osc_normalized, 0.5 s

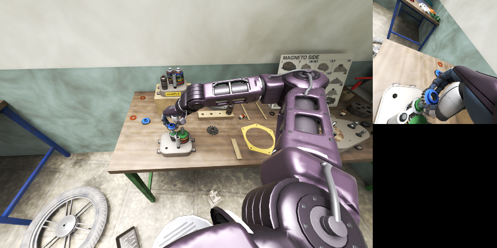R 468 -157 138, -1 3 -100, 86 52 1, 28, tips 12 19 104, 20 59 105, 5 59 105, -8 35 47, -18 35 43. Base. Head -29 49. Camera 120 -40 561, 58 -31 -75, -48 -88 0

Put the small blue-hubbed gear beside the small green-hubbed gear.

[-0.002, -0.003, -0.048, 0.000, 0.000, 0.000, 0.68, 0.000, 0.000, 0.000, 0.000, 0.000, 0.000, 0.000, 0.000, 0.000, 0.000, 0.000, 0.000, 0.000, 0.000, 0.000, 0.000, 0.000, 0.000, 0.000, 0.000]
